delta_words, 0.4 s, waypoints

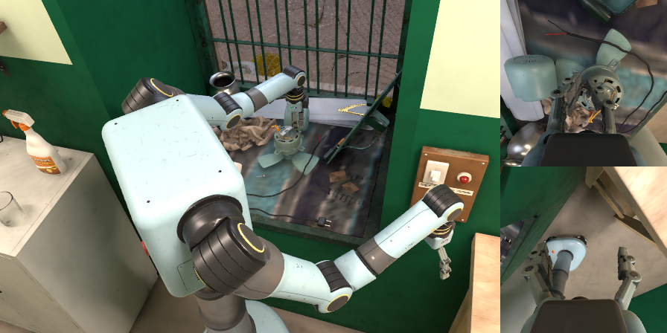R 325 1094 636, 0 100 0, 43 0 -90, 104. L 31 1208 1299, 1 100 0, -21 1 -98, 10. Camera 1342, -9 73 67, 99 12 0

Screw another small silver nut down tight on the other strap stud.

R right 0 L left 2 away 6 tipnear 1 ccw 42 open 6
